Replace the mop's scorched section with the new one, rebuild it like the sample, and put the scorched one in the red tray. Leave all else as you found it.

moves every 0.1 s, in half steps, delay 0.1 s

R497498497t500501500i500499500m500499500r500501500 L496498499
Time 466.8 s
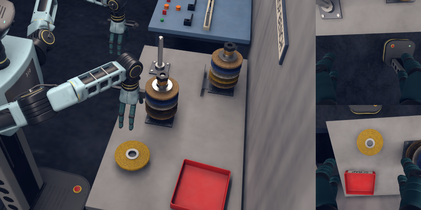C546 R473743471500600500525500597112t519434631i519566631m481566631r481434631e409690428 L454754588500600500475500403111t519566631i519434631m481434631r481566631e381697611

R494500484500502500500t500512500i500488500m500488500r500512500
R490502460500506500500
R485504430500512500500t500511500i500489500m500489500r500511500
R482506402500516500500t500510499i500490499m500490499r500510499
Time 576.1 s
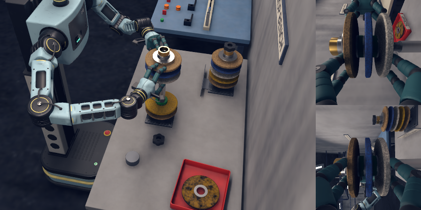C546 R499745522552505585497600496069t519459630i519544631m481543631r481458631e394737467 L502745555539506408497600505068t518542631i519457631m481457631r481542631e447779663

R498548501 L497548505
R496548501 L497548505
R498548501 L497546505
R498548501 L497546505
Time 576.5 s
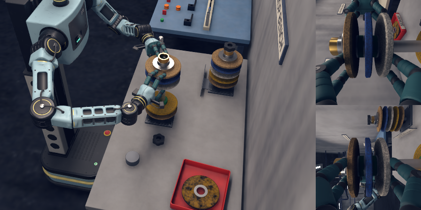C546 R499753522552505585497600496069t519459630i519543631m481543631r481458631e394740468 L502753555539506408498600505068t518542631i519457631m481457631r481542631e444780666

R498548501 L497548505
R496548501 L497548505
R496548501 L497548505
R496548501 L497546505
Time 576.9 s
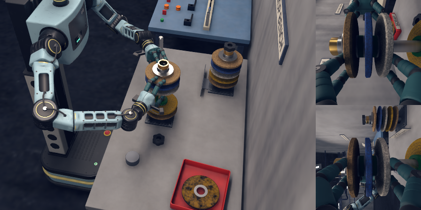C546 R499762523552505585497600496069t519459630i519544631m481543631r481458631e395744469 L502762555538506408497600505068t518542631i519457631m481457631r481542631e442780669

R498548501 L497546505
R498548501 L497548505
R498548501 L497548505
R498548501 L497546505
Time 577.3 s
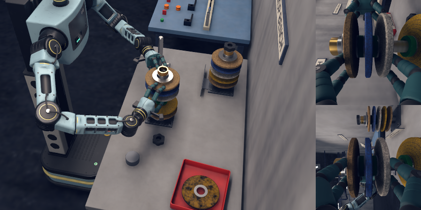C546 R499771523552505585497600496069t519459630i519543631m481543631r481458631e396748471 L502771555538506408498600505068t518542631i519457631m481457631r481542631e441780671

R498546501 L497546503
R498542501 L497542503
R498538501 L497538505
R496532501 L497532503
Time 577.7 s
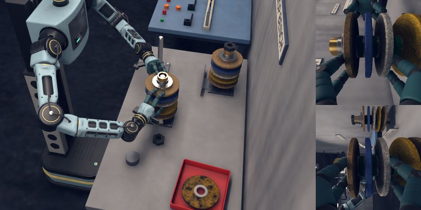C546 R499779523552505585497600496069t519459630i519543631m481543631r481458631e397752472 L502779555539505408498600505068t518542631i519457631m481457631r481542631e442779673

R496526501 L497524503
L497514503
R498506501
hold
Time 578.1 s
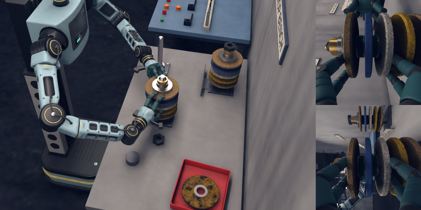C546 R499784523552505585497600496069t519459630i519543631m481543631r481458631e398754474 L502784555538505408497600505068t518542631i519457631m481457631r481542631e444777674

hold
R497496503 L498494501
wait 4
R498498501t500517498i500473496m500473496r500525496 L498498501t500483498i500526496m500526496r500474496
Rt500501500i500501500m500501500r500501500 Lt500501500i500500501m500499500r500499500
Rt500498500i500502500m500502500r500498500 Lt500502500i500498500m500498500r500502500
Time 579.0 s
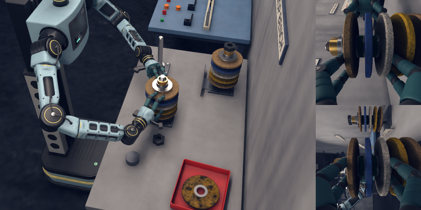C546 R499784523552505585497600496069t519459630i519544631m481543631r481458631e398754474 L502784555538506408498600505069t518543631i519457631m481457631r481543631e444777674

Rt500496500i500504500m500503500r500496500 Lt500503500i500496500m500496500r500503500
Rt500495500i500503500m500503500r500495500 Lt500502500i500496500m500496500r500502500
Lm500497500
Rt500497500i500501500 Lt500501500i500499500r500501500
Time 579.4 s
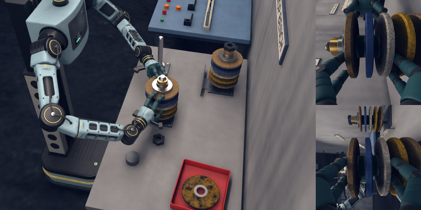C546 R499784523552505585497600496077t519455630i519548631m481547631r481455631e398754474 L502784555538505408498600505076t518547630i519454631m481454631r481547631e445777674

Ri500499500m500499500r500499500
R486500496m500499500 L487500509
R464500489 L468502521
R446500478498498499500 L447502530i500499500
